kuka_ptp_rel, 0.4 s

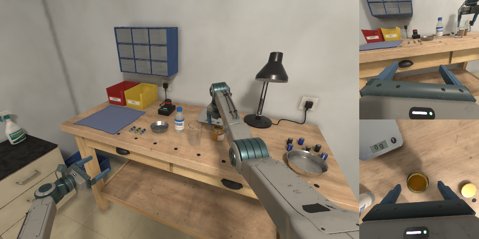R joints 72 20 34 -2 -97 -138, 802 -526 89, 10 -18 -98, -87 -49 0, 98. L joints 45 0 42 88 -54 79, 857 77 -15, 59 -81 -6, -80 -57 -17, 110. Torso joints 697. Camera 140 -36 556, 82 -33 -47, -38 -93 0

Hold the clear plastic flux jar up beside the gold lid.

R: PTP_REL {A1 0.33, A2 0.08, A3 -3.89, A4 -0.02, A5 3.40, A6 -0.19}
L: PTP_REL {A1 -0.08, A2 0.00, A3 0.19, A4 -0.05, A5 -0.01, A6 0.10}
